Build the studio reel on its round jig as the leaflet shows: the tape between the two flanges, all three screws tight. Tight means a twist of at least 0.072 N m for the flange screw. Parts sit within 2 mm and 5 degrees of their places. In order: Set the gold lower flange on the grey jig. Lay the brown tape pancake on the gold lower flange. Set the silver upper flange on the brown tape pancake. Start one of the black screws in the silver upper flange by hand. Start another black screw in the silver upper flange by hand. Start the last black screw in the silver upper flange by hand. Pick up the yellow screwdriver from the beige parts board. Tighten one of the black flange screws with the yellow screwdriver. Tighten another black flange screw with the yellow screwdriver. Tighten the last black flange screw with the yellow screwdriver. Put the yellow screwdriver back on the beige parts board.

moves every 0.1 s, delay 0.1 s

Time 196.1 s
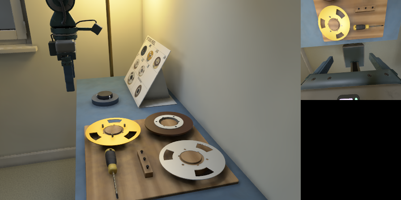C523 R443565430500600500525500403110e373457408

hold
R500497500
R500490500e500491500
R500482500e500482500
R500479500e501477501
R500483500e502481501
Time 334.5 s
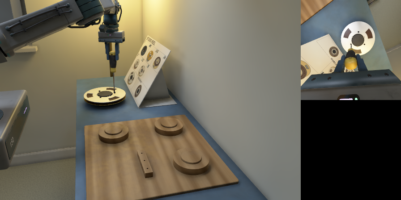C523 R457578549500600500402500518031e451512462

R499504499500521500500
R500504500500535500500
R500504499500549500500e498495500
R499504499500558500500e497495500
R499504499500561500500
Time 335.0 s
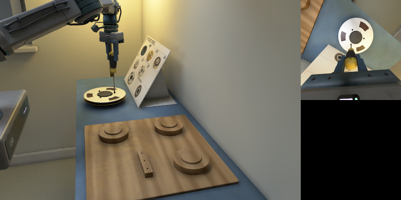C523 R457578549500600500426500567031e450510462

R499504500500562500500
R499504500500562500500
R499504500500562500500e495492502
R499504500501562500500e496493502
R499504500501562500500
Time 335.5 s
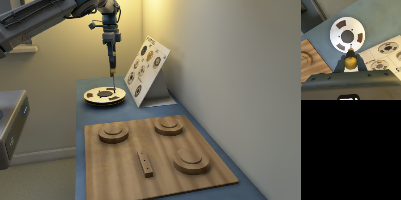C523 R457578549500600500523500597031e447505463

R499504501501563500500
R499504502500563500500
R500504502500562501500
R500504501501562500500e493494505
R500504501501562500500
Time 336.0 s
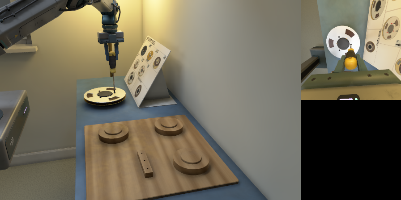C523 R456578549500600500596500526031e442501465

R500504501501562500500
R500504502501562500500
R500504502500562500500
R500504502501562500500
R501504501501562500500e492495504
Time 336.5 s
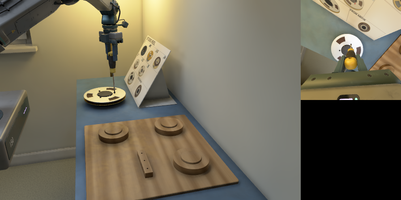C523 R456579550500600499569499428031e437497467

R501504501501562500500
R501504501501562501500
R501504501501563500500
R501504500501563500500
R501504500501562500500
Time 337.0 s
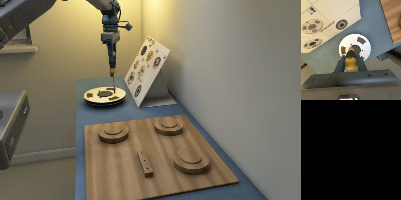C523 R457579550500600499470499405031e432494470

R501504500501562500500e491496504
R501504500500562500500
R501504499500562500500
R500504499500562500500
R499503499500548500500
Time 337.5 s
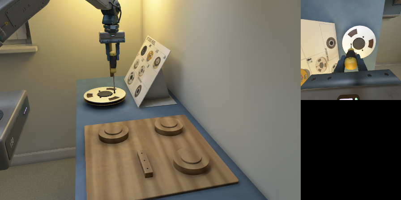C523 R458579549499600500402499480031e426492472

R499501500500521500500
R500499500500501500500
R500496500500495500500
R500495500500486500500
R500496500500470500500
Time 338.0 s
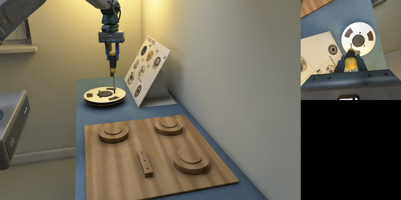C523 R457578549500600500400500505031e423490473

R500499500500455500500e512502494
R500500500500446500500
R499500500500442500500
R499500500500441500500
R499500501500441500500
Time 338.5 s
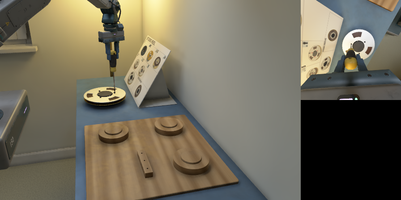C523 R457577550500600500430500429031e428491471

R500499500500440500500e513507494
R499499500500440500500
R499499499500440500500
R498500499499440499500
R498500499499440499500e512507495
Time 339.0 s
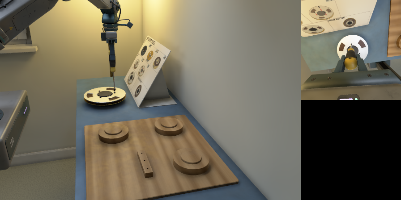C523 R457577550500600500526500403031e434494468

R499500499500441500500
R500500499500441500500
R500500499500440500500
R499499499499440500500
R500500498499440500500
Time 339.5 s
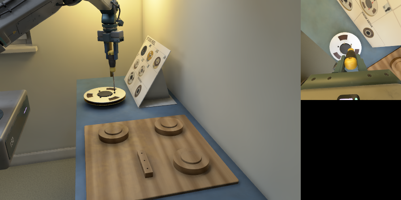C523 R456577550500600500597500474031e439497466

R500500499500440500500e511510495
R500500499500440500500
R501500499500440500500
R501500499500440500500
R500499499500440500500e510510496
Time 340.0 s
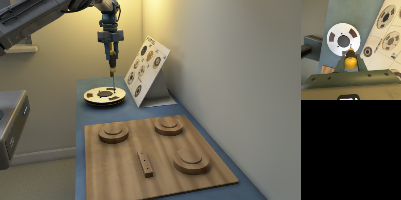C523 R456577549500600500563500577031e445502463

R500499499500447500500
R501500499500458500500
R500500500500472500500
hold
hold
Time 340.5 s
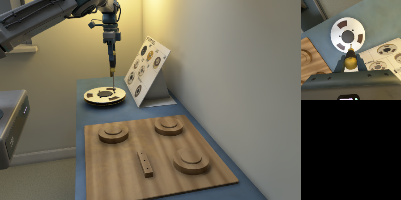C523 R456577549500600500505500600031e447505462

R500500499500500500500
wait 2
R501501499
R501504499
R501506499500501500500
R501505500500505500500
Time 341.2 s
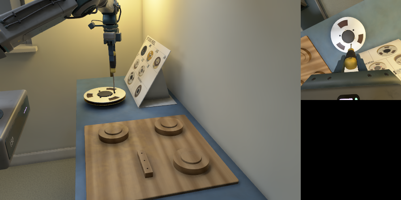C523 R457578549500600500505500600031e447505462

R500504500500515500500
R499504500500526500500
R499504500500541500500e496496501
R499504500500553500500e495495502
R499504501500559500500e493494503
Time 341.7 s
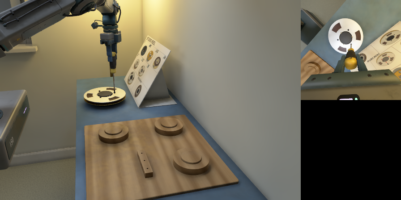C523 R457579549500600500547500588031e446504463

R499504501500560500500e492492504
R499504501500561500500e491492504
R500504501500561500500
R500504502500561500500
R500504502500560500500
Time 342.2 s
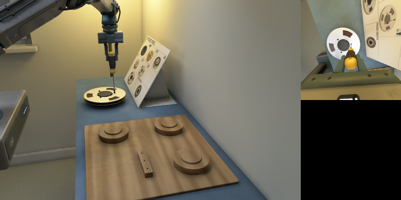C523 R456579549500600500600500505031e442500465

R500504502500560500500
R501504501501561500500e492494504
R501504501501561500500e492494504
R501504501500561500500e491495504
R501504501500561500500
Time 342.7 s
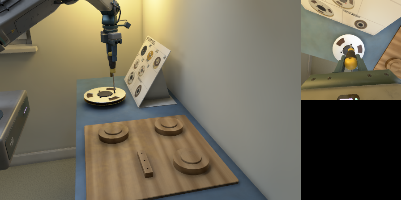C523 R456579549500600500554500416031e437496467

R502504501500561500500
R502504500500560500500
R502504500500560500500
R501504500500561499500e489495505
R501504500500561499500
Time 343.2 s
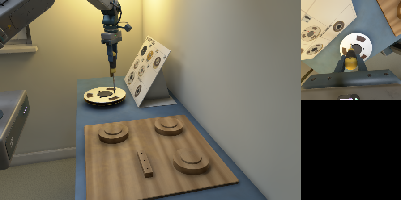C523 R457579550499600500455500411031e431493470

R501504499500561500500
R501504499500560500500
R500504499499560500500
R500504499499556500500
R500502499499534500500
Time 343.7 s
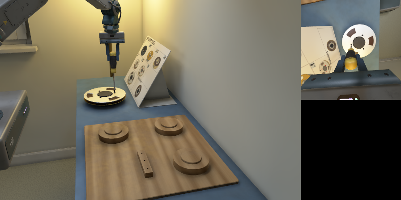C523 R458579549499600500400499493031e425491473

R500500499500509500500
R500497500500496500500
R500495500500492500500
R500495500499479500500e506501497
R499498500500463500500e510502495
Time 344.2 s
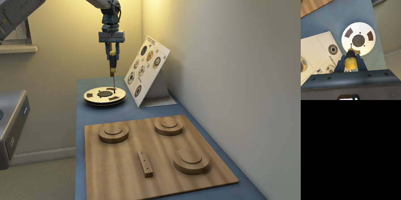C523 R458578549500600500400500504031e423490473

R500500501500450500500
R500500501500444499500
R499499501500441499500
R499499500500440500500e513505494
R499499500500440500500
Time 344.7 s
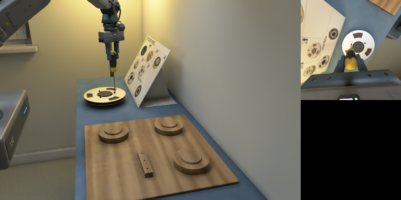C523 R457578550500600500436500423031e428491471

R499500500500440500500
R498500500499440500500
R498500500499440500500e513508495
R500500499500441500500
R500500499500441500500
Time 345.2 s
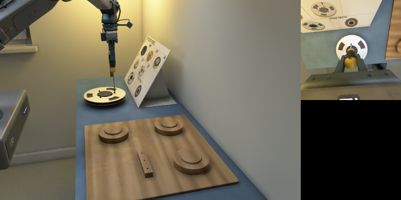C523 R456578550500600500534500406031e434494468

R499499499500440500500
R499500499499440500500
R500500498500440500500e511508494
R500499498500440500500
R500499498500440500500
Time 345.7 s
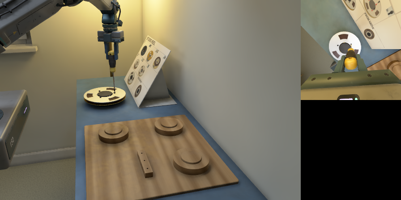C523 R456577549500600500598500482031e439498466

R500500499500440499500e510508495
R500500499500440499500
R500500499500440500500
R501499499500440500500
R501500499500442500500e510511497
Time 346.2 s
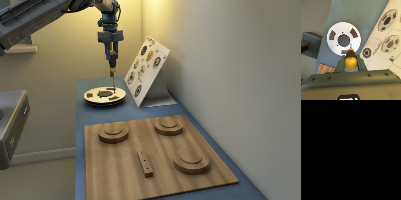C523 R456577549500600500557500582031e445502463

R501500499500452500500
R500500500500465500500
R499500500500480499500
R500499500
R501499500500499500500
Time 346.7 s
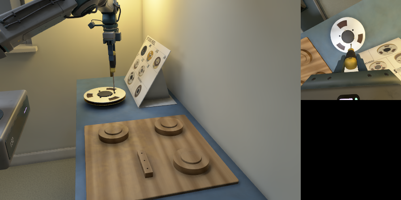C523 R456577549500600500507500600031e447505462

hold
hold
R500502499
R500504499
R501505499500501500500
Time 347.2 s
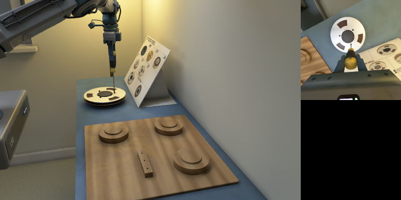C523 R457578549500600500507500600031e447505462

R500505500500505500500
R500504500500515500500
R499504500500526500500
R499504500500541500500e497497502
R499504500500553500500
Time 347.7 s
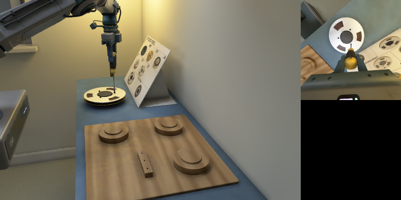C523 R457579549500600500532500595031e447505463

R499504501500559500500
R499504501500560500500
R499504501500560500500
R500504501501560500500e493494505
R500504502501560500500
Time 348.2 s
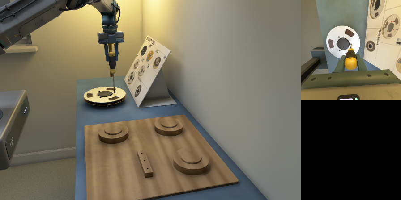C523 R456579549500600500597500524031e442500464

R500504502500560500500
R500504502500561500500
R501504502501561500500
R501504501501560500500e492495504
R501504501500560500500e492496505
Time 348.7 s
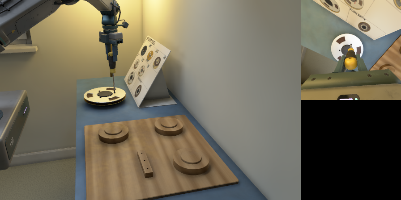C523 R456579549500600500570500428031e437497467

R502504501500560500500e491495505
R502504501500561500500e488494506
R502504500500561499500e489495506
R501504500500560499500
R502504500500560499500
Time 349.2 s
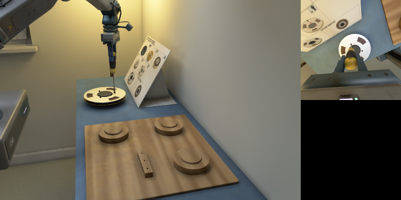C523 R457579550499600499473499404031e433494470

R502504499500560500500
R501504499500561500500
R501504499500561499500
R500504499500560499500e488496505
R500504499500556500500e490497504
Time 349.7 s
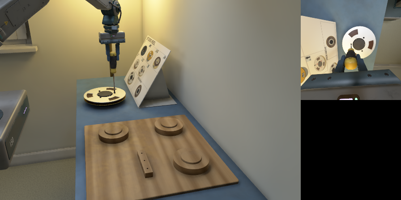C523 R458579549499600500403499474031e426491472

R500502499500533500500e494498503
R500500500500509500500
R500497500499496500500
R500495500500492500500
R500496500500479500500
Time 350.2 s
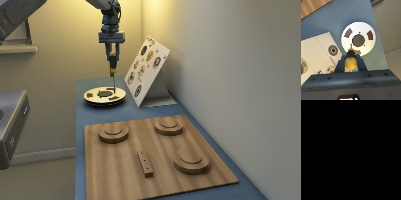C523 R458579549499600500400499509031e424490473

R500498501500462499500
R500500501500450500500
R500499501500444500500
R499499500500441500500e514505493
R499499500500440500500
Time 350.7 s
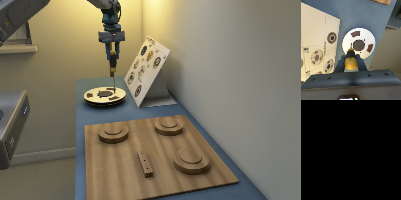C523 R458578550500600500421500439031e427491472

R499500500500440500500
R499500500500440500500
R498500499500440500500
R499500499499440500500e511507495
R499500499500441499500
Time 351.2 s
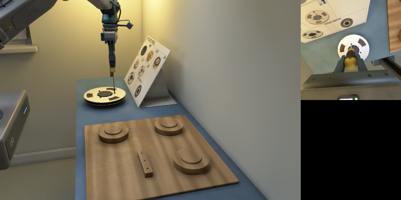C523 R457578550500600500514500401031e433494469

R499500500500441499500
R499499499500440500500
R499499499499440500500e513509494
R500500498499440500500
R500500498500440500500
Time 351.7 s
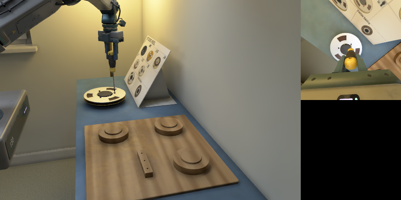C523 R456577550500600500592500462031e438497466

R500500498500440500500
R500499499500440500500
R500500499500440500500e510510496
R500500499500440500500
R501500499500441499500
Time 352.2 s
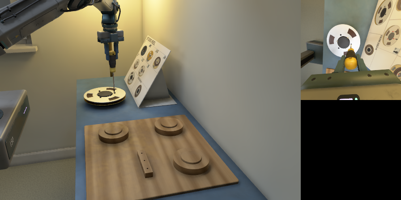C523 R456578549500600500580500561031e444501464

R501499499500442499500e508509497
R501500499500452500500
R501500499500464500500
R500500500500480500500
hold
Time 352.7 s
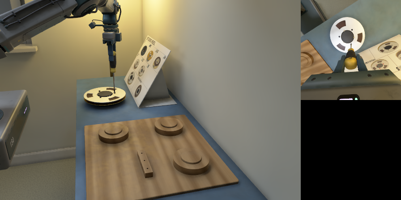C523 R457578549500600500510500600031e447505462

hold
hold
R501501499
R501503499
R501505500500501500500
R500506500500505500500
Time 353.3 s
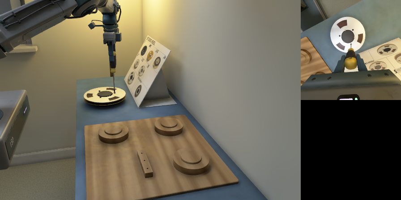C523 R457578549500600500507500600031e448505462

R499504500500514500500
R499504500500525500500
R499504500500539500500e497497502
R499504500500550500500
R499504501500556500500
